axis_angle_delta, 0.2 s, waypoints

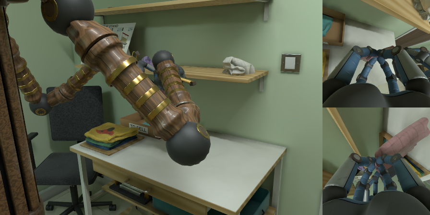R 658 -148 359, 76 41 -50, -62 70 -36, 6, tips 0 -13 174, 13 0 174, 1 13 175, -11 -3 173. L 650 -58 347, 70 -39 -60, 44 -42 79, 4, tips 0 13 174, 11 4 173, -2 -11 173, -14 1 175. Base. Camera -358 -874 617, 76 59 -28, 61 -79 -4

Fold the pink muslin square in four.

right position: 0.1 1.5 1.2; rotation: -0.76 -0.59 -0.25 2.0; gripper: 0.0; thumb: 0.0 1.3 -0.9; index: -2.3 0.0 -1.5; middle: -0.1 -2.5 -1.7; ring: 2.1 0.3 -1.4
left position: 0.4 1.9 0.8; rotation: 0.66 -0.67 -0.34 5.9; gripper: 0.0; thumb: 0.0 -1.4 -0.9; index: -2.1 -0.4 -1.5; middle: 0.2 2.1 -1.5; ring: 2.5 -0.1 -1.7
